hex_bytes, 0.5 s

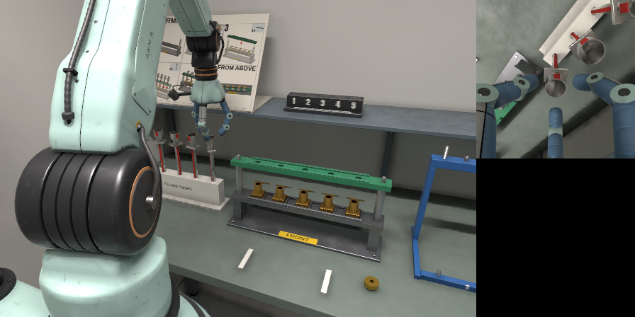R -89 317 859, 0 100 1, 23 -1 97, 46, tips 0 -31 147, 27 15 146, -27 16 147. Base. Camera 558, -1 42 91, 100 3 0

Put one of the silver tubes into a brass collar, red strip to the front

8028058C98047FD893AD1800800800800800800800800800800800800
